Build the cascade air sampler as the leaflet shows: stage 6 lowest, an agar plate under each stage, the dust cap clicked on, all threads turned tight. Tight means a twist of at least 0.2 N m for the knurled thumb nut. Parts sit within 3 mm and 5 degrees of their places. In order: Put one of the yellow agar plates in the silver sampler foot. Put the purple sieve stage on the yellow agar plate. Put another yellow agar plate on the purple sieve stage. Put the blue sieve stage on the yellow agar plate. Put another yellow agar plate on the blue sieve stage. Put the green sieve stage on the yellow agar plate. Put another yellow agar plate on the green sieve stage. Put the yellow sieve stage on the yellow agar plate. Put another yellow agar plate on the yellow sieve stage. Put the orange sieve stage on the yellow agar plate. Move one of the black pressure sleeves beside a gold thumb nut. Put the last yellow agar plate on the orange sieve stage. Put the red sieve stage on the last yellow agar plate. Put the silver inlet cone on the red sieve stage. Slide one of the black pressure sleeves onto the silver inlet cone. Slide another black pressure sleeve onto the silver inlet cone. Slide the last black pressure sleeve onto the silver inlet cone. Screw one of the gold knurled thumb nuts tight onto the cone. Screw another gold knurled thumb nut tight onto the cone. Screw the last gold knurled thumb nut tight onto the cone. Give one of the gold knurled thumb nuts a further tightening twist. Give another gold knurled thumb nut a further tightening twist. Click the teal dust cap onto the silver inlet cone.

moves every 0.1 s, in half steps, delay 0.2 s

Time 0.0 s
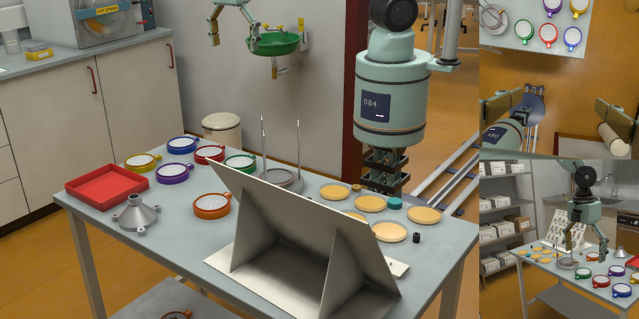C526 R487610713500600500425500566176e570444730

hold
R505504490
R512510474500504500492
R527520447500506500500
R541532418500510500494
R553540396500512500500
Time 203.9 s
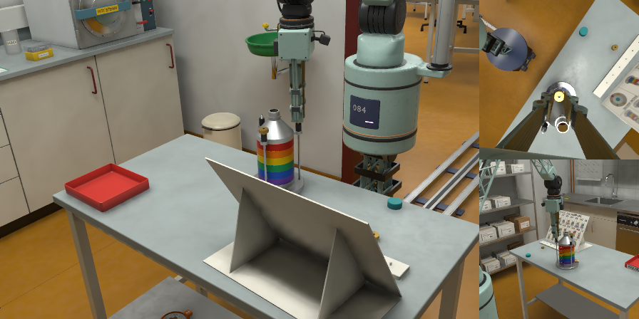C526 R532628589500600500468500405024e574455654

R500502500500584500500
R500502500500584500500
R500502500500584500500
R500502500500584500500
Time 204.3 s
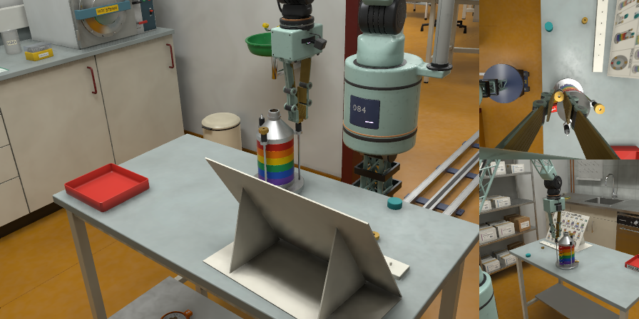C526 R532628589500600500420500440024e574455654

R500502500500584500500
R500502500500584500500
R500502500500584500500
R500504500500584500500
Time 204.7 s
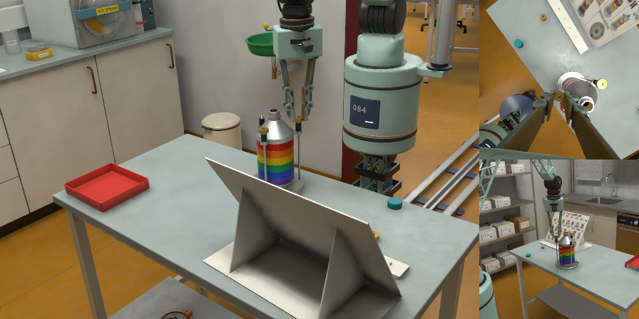C526 R532628589500600500400500496024e574455654

R500504500500584500500
R500504500500584500500
R500504500500584500500
R500504500500584500500
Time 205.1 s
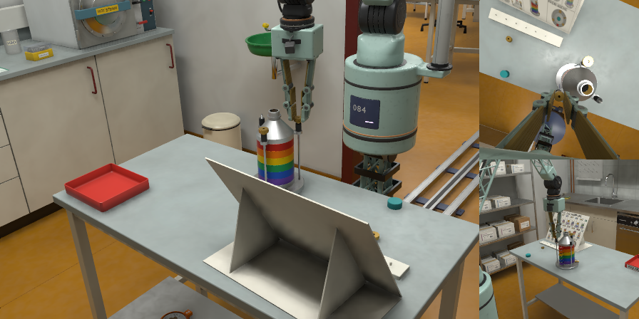C526 R532628589500600500416500554024e574455654

R500504500500584500500
R500504500500584500500
R500504500500584500500
R500504500500584500500
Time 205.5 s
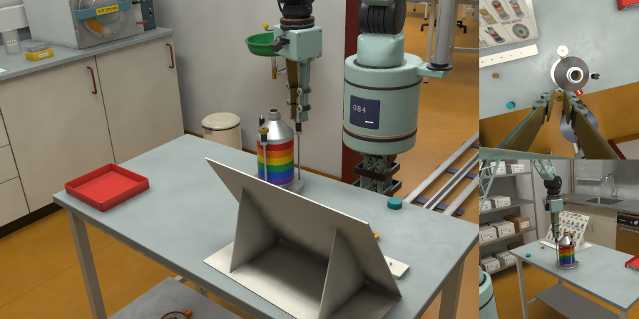C526 R532628589500600500462500592024e574455654

R498504501500584500500
R498504501500584500500
R498504501500584500500
R500504500500584500500
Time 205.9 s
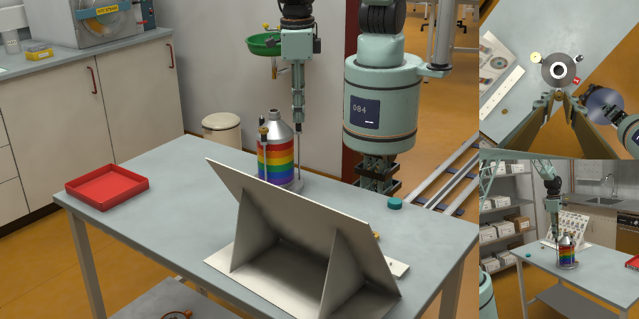C526 R532628589500600500521500598024e574455654

R498504501500584500500
R498504501500584500500
R498504501500584500500
R498504501500584500500
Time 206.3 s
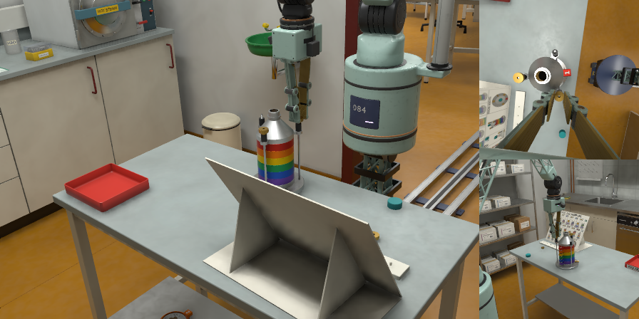C526 R532628588500600500573500568024e574455654

R500504500500584500500
R500504500500584500500
R498504501500584500500
R498504501500582500500
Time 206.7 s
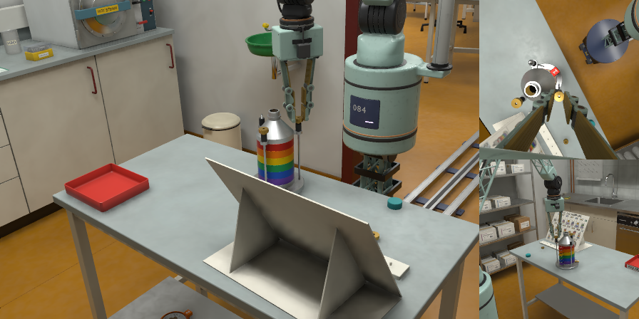C526 R532628588500600500599500515024e574455654

R501504502500556500500
R500504500500524500500
hold
hold
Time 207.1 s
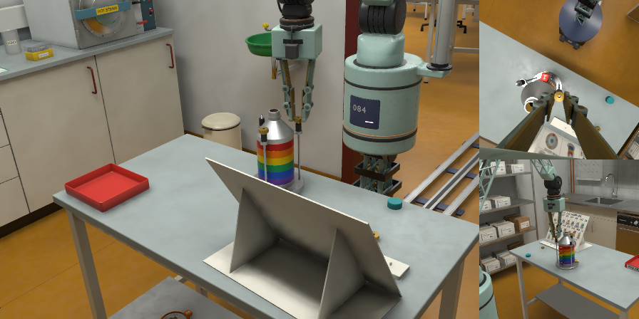C526 R532628588500600500592500462024e574455654

R501504502500498500510
hold
hold
hold
R500500500500498500500
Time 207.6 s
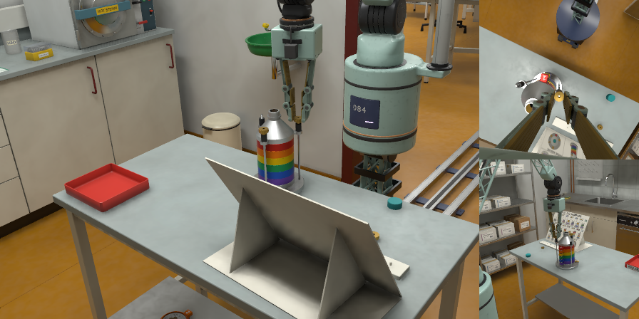C526 R532628588500600500592500460025e574455654

R500498500500474500500
R500500500500440500500
R500500500500420500500
R500500500500416500500
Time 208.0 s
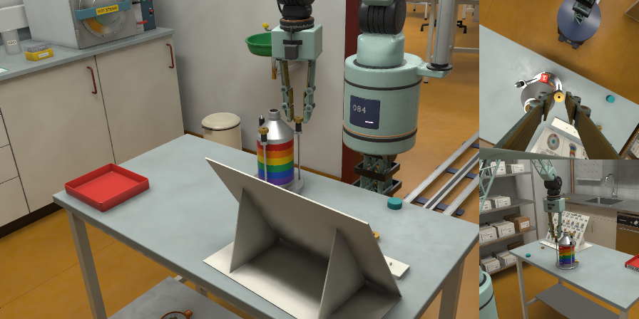C526 R532629589500600500592500462034e574455654

R500500500500416500500
R500500500500414500500
R500500500500416500500
R500500500500416500500
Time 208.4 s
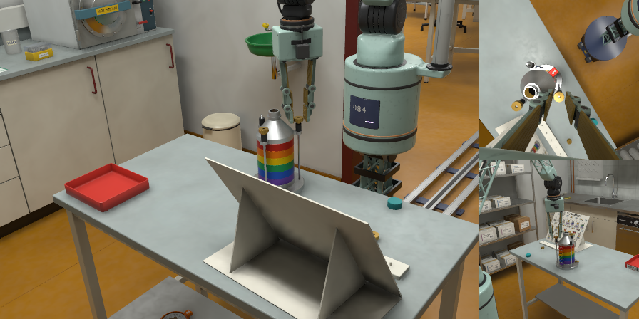C526 R532628589500600500597500524034e574455654

R500500500500416500500
R500500500500416500500
R500500500500416500500
R500500500500416500500
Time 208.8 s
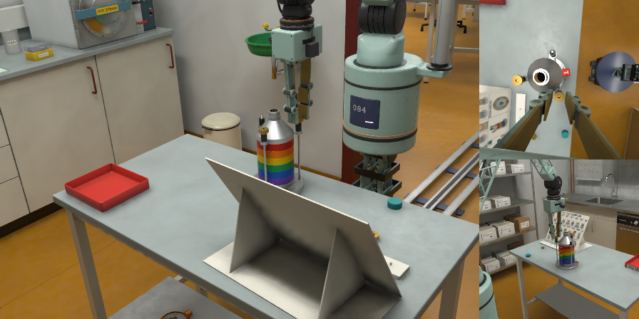C526 R532629589500600500571500570034e574455654

R500500500500416500500
R500500500500416500500
R500500500500416500500
R500500500500416500500
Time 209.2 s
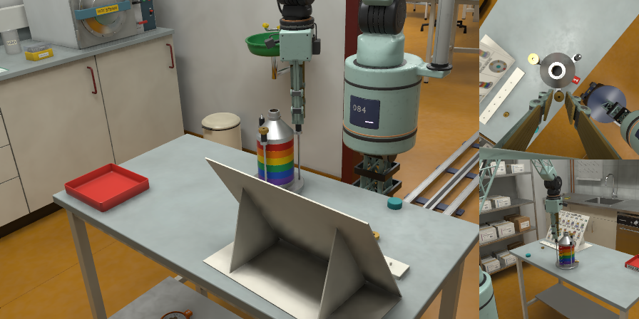C526 R532629589500600500511500599034e574455653

R500500500500418500500
R500500500500418500500
R500500500500416500500
R500500500500416500500
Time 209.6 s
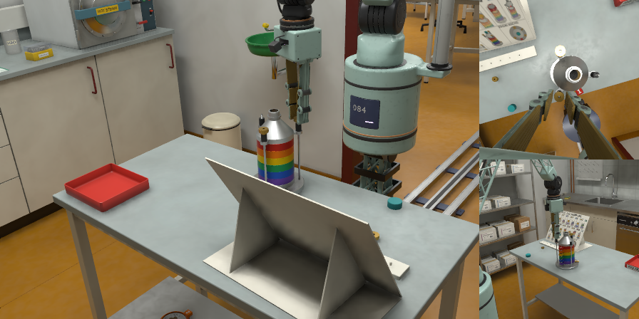C526 R532628589500600500453500588034e574455653

R500500500500416500500
R500500500500416500500
R500500500500416500500
R500500500500416500500
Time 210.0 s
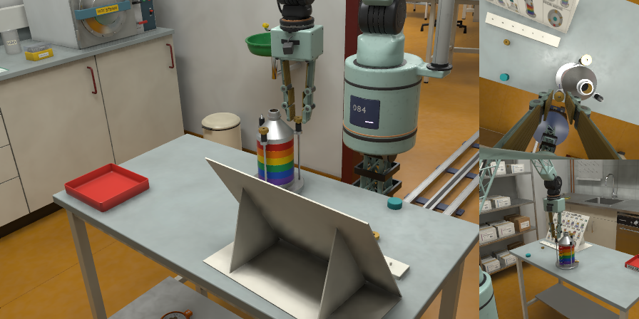C526 R532628589500600500411500546034e574455653

R500500500500416500500
R500500500500416500500
R500500500500416500500
R500500500500416500500
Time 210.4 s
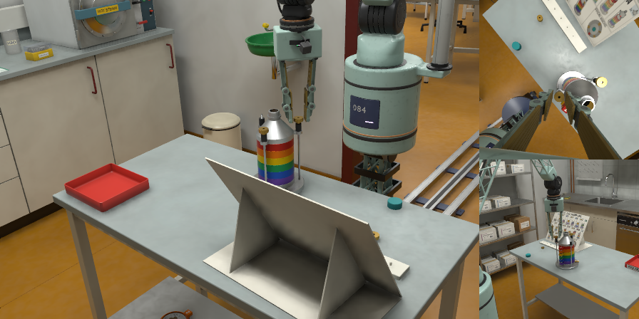C526 R532628589500600500401500487034e574455653

R500500500500416500500
R500500500500418500500
R500502500500418500500
R500500500500416500500
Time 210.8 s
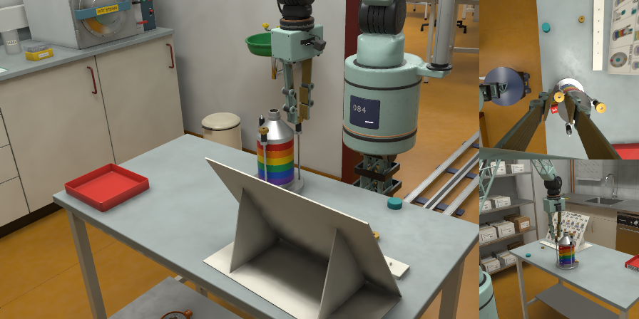C526 R532628589500600500426500432034e574455653

R500500500500416500500
R500500500500416500500
R500500500500416500500
R500500500500416500500
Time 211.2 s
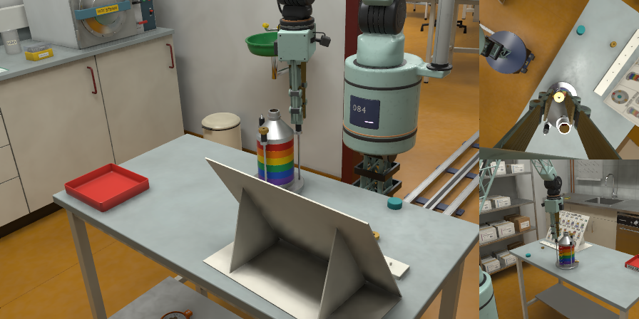C526 R532628589500600500477500403034e574455653

R500500500500416500500
R498500501500416500500
R500500500500418500482
R500500500499438498500
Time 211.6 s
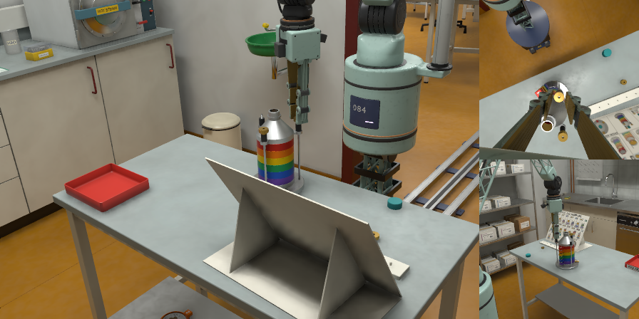C526 R532629589500600500537500407034e574455653

R500500500500470500500
hold
hold
hold
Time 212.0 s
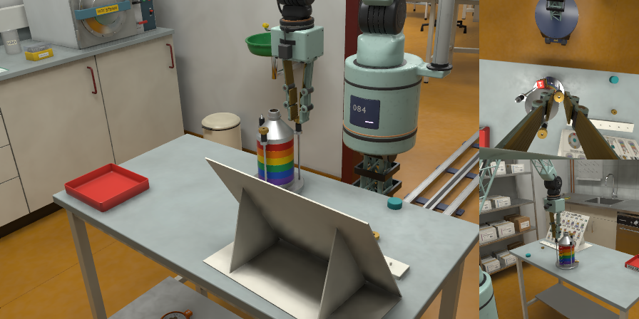C526 R532629589500600500573500432026e574455653

R500500500500500500500
hold
hold
R500500500500534500500
R500500500500568500500
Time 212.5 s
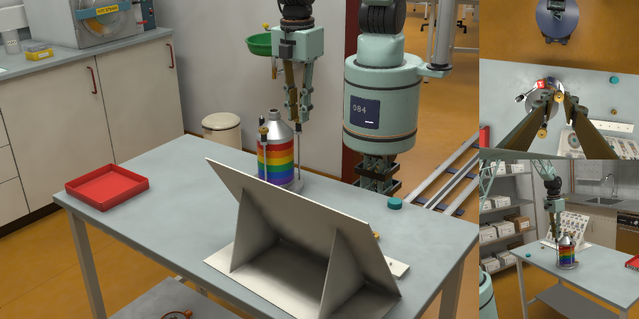C526 R532629589500600500573500432025e574455653

R500500500500584500500
R500500500500584500500
R500500500500584500500
R500500500500584500500
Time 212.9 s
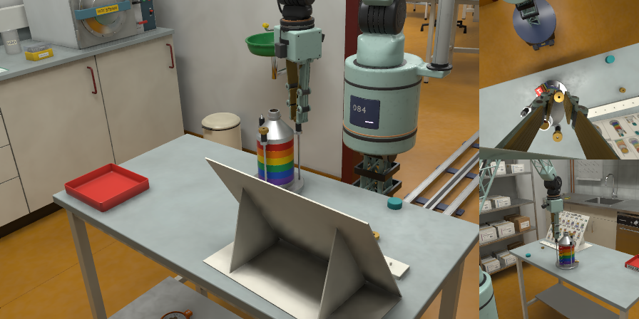C526 R532629589500600500535500406025e574455653

R500500500500584500500
R500500500500584500500
R500500500500584500500
R500500500500584500500
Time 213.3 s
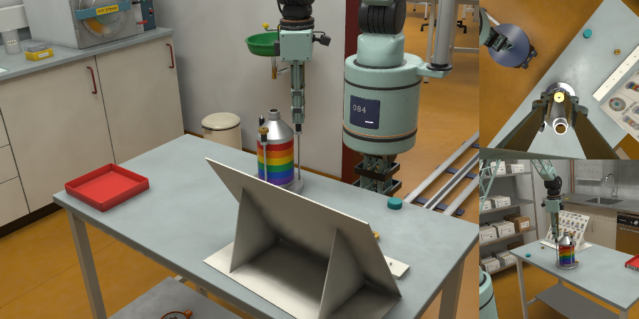C526 R532629589500600500475500403025e574455653

R500500500500584500500
R500500500500584500500
R500500500500584500500
R500500500500584500500
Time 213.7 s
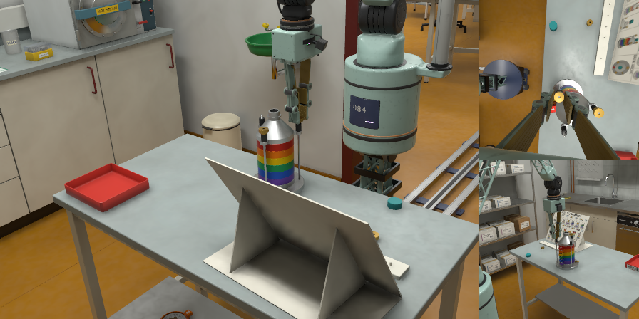C526 R532629589500600500425500434025e574455653

R500500500500584500500
R500500500500584500500
R500500500500584500500
R500500500500584500500
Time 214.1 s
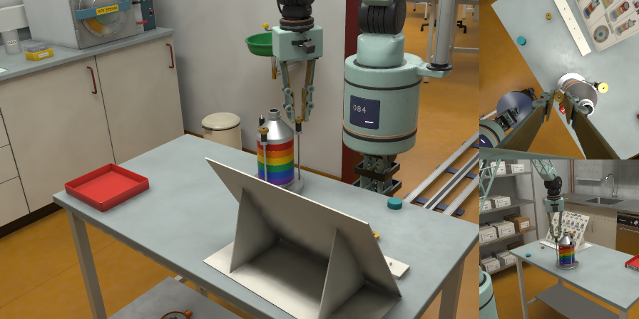C526 R532629589500600500401500489025e574455653

R500500500500584500500
R500500500500584500500
R500500500500584500500
R500500500500584500500
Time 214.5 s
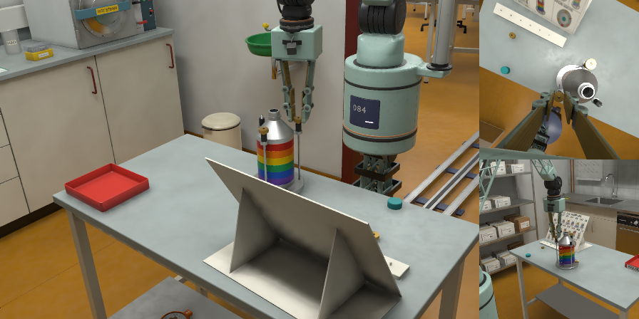C526 R532629589500600500412500548025e574455653

R500500500500584500500
R500500500500584500500
R500500500500584500500
R500500500500584500500
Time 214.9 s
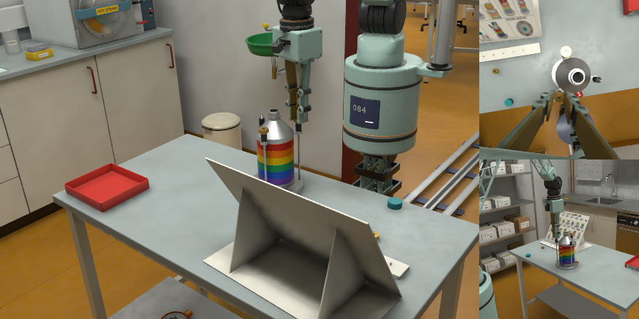C526 R532629589500600500455500589025e574455653

R500500500500584500500
R500500500500584500500
R500500500500584500500
R500500500500582500500
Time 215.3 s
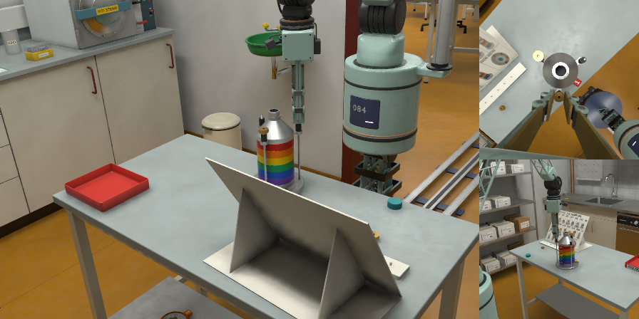C526 R532629589500600500514500599025e574455653

R500500500500584500500
R500500500500584500500
R500502500500584500500
R500502500500584500500
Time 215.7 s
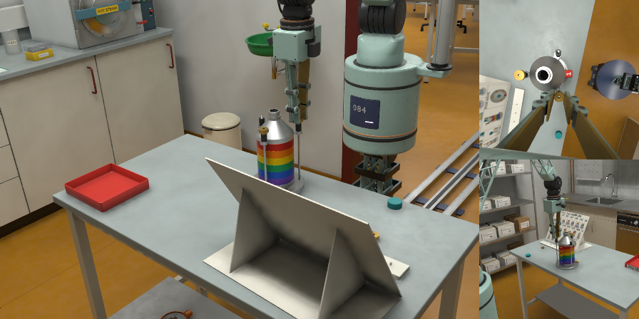C526 R532629589500600500568500574025e574455653

R500502500500584500500
R500502500500584500500
R500502500500584500500
R500502500500584500500
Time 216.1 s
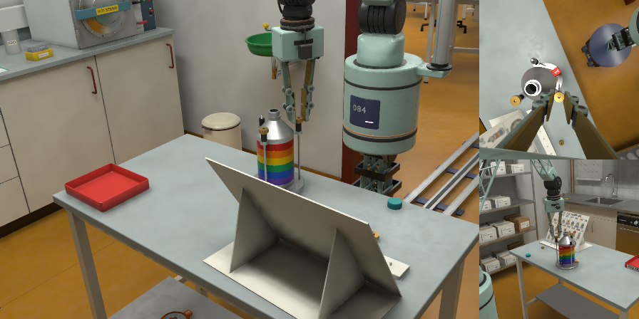C526 R532629589500600500597500522025e574455653

R500502500500582500500
R500502500500556500500
R500502500500524500500
hold
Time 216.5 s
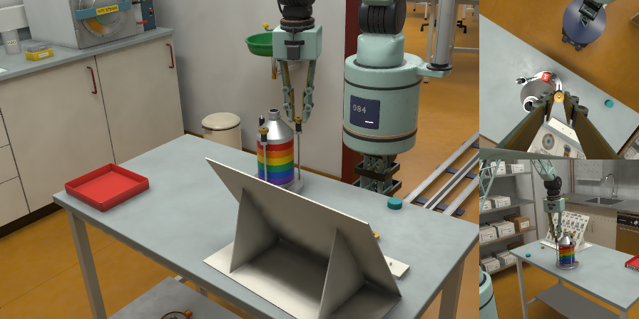C526 R532629589500600500593500464025e574455653

hold
R500502500500500500510
R500502500500500500508
hold
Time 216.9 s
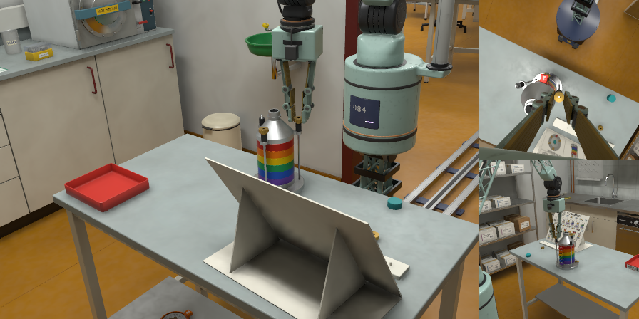C526 R532629589500600500592500460025e574455653

hold
R500498500500496500500
R500498500500472500500
R500500500500440500500
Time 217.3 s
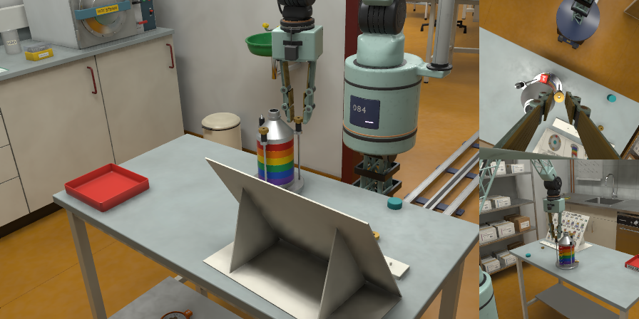C526 R532629589500600500592500460034e574455653

R500500500500420500500
R500500500500416500500
R500500500500416500500
R500500500500416500500
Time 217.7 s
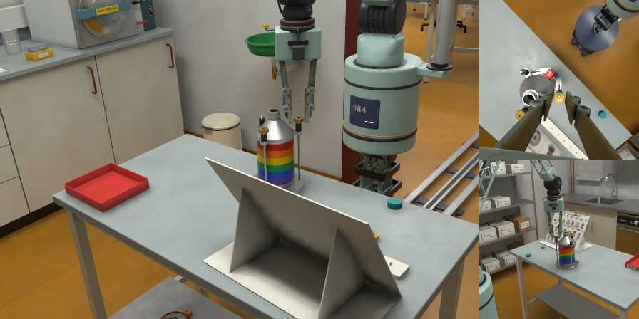C526 R532629589500600500600500502034e574455653

R500500500500416500500
R500500500500416500500
R500500500500416500500
R500500500500416500500
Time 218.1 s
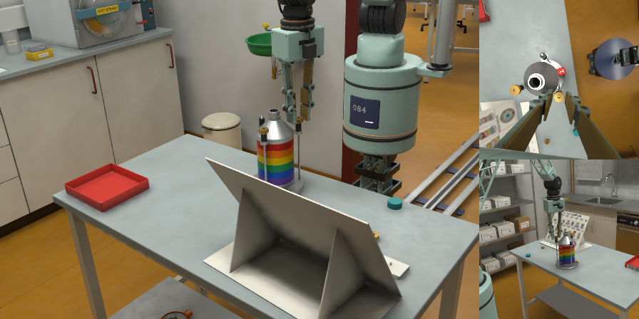C526 R532629589499600500581500558034e574455653

R500500500500416500500
R500500500500416500500
R500500500502416499500
R500500500500416500500
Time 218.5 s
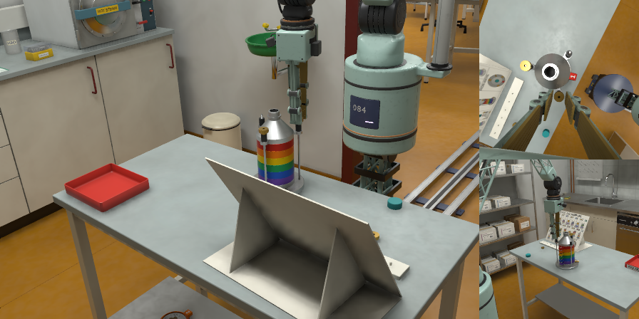C526 R532629589500600500533500594034e574455653

R500500500500418500500
R498500501500416500500
R500500500500416500500
R500500500500416500500
